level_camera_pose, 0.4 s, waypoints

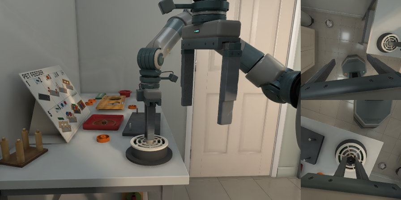R 0 290 729, 0 100 0, 21 0 -98, 30. L 110 118 446, 0 100 0, -34 0 94, 128. Camera 366, 0 22 97, 100 -1 0
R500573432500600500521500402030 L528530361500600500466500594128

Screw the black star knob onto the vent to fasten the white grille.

R500573432500600500434500425000 L528529361500600500466500594128
